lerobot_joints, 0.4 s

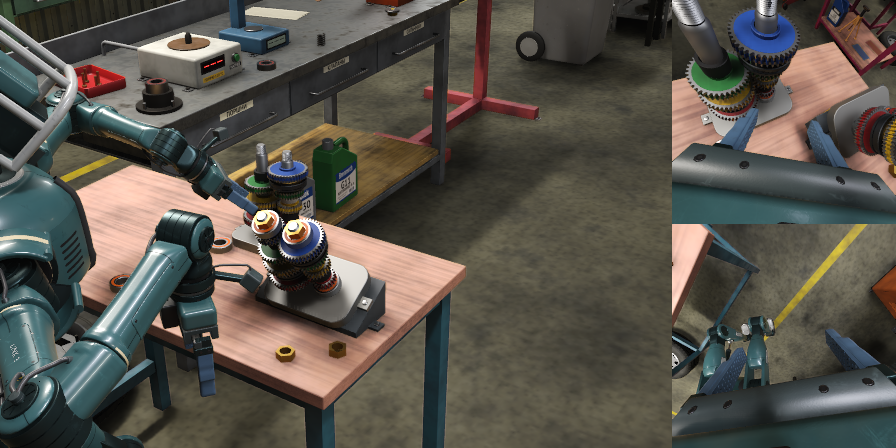R joints 107 89 -80 132 -70 110 -133, 279 -348 224, -1 0 -100, 0 -100 0, 110. L joints 95 71 -97 129 -132 65 69, 494 273 160, 71 -1 -70, 0 -100 1, 70. Torso joints 339. Base. Camera 150 -1395 985, 27 84 -46, 95 -32 -2
{"right_j1.pos": 106.9, "right_j2.pos": 88.8, "right_j3.pos": -79.8, "right_j4.pos": 131.9, "right_j5.pos": -70.5, "right_j6.pos": 109.9, "right_j7.pos": -133.4, "right_grip.pos": 100, "left_j1.pos": 94.7, "left_j2.pos": 71.3, "left_j3.pos": -97.1, "left_j4.pos": 128.9, "left_j5.pos": -132.0, "left_j6.pos": 64.8, "left_j7.pos": 68.8, "left_grip.pos": 64, "t1.pos": 339.2, "forward.pos": 0.0, "left.pos": 0.0, "turn_left.pos": 0.0}

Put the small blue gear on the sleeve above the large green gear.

{"right_j1.pos": 106.9, "right_j2.pos": 88.8, "right_j3.pos": -79.8, "right_j4.pos": 132.0, "right_j5.pos": -70.5, "right_j6.pos": 109.9, "right_j7.pos": -133.4, "right_grip.pos": 100, "left_j1.pos": 92.6, "left_j2.pos": 81.5, "left_j3.pos": -98.2, "left_j4.pos": 130.4, "left_j5.pos": -123.1, "left_j6.pos": 47.8, "left_j7.pos": 44.7, "left_grip.pos": 64, "t1.pos": 339.2, "forward.pos": -0.1, "left.pos": 0.1, "turn_left.pos": 0.0}
